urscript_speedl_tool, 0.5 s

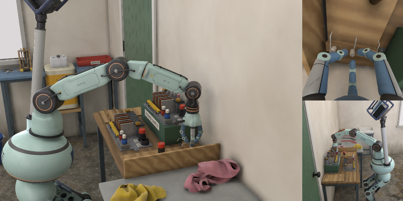R 180 721 1483, -1 100 0, 4 0 100, 28, tips 0 -22 146, 19 11 147, -20 11 147. Base. Camera 782, 0 33 94, 100 1 0

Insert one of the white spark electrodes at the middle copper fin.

speedl(in_tool([-0.001, 0.000, 0.029, 0.00, -0.02, -0.02]), a=5)
rq_move(235)
set_thumb([0.000, 0.014, 0.000])
set_index([-0.016, -0.009, 0.000])
set_middle([0.012, -0.007, 0.000])
set_base([0.000, 0.000, 0.000])
